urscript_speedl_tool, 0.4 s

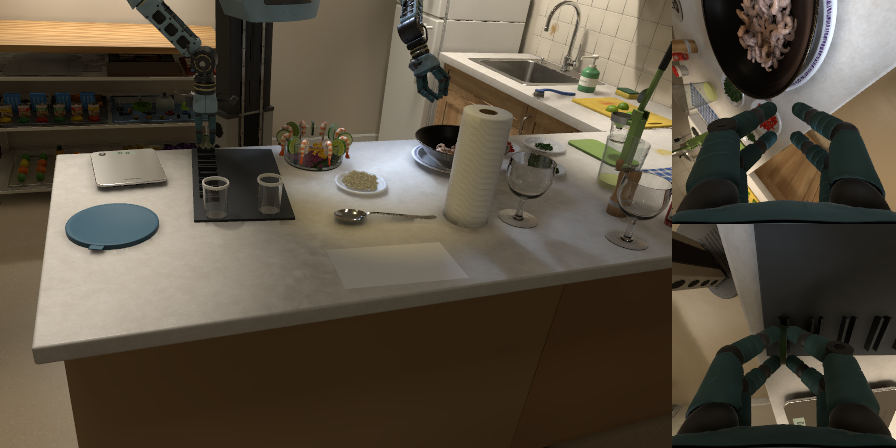R -319 608 1586, 0 100 0, 22 0 -97, 3, tips 19 -10 131, 19 9 131, -19 9 131, -19 -10 131. L 376 495 1850, 49 81 -32, -66 58 47, 15, tips 19 16 131, 19 -15 131, -19 -16 131, -19 15 131. Base. Camera 1570, 4 47 88, 100 -9 0

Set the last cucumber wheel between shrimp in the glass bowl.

speedl(in_tool([0.019, 0.186, -0.068, 0.01, 0.04, -0.36]), a=5) # right
rq_move(255) # right
set_thumb([0.000, 0.000, 0.000]) # right
set_index([0.000, 0.000, 0.000]) # right
set_middle([0.000, 0.000, 0.000]) # right
set_ring([0.000, 0.000, 0.000]) # right
speedl(in_tool([-0.001, 0.000, -0.001, 0.00, 0.00, 0.00]), a=5) # left
rq_move(222) # left
set_thumb([0.000, 0.000, 0.000]) # left
set_index([0.000, 0.000, 0.000]) # left
set_middle([0.000, 0.000, 0.000]) # left
set_ring([0.000, 0.000, 0.000]) # left
set_base([0.000, 0.000, 0.000])
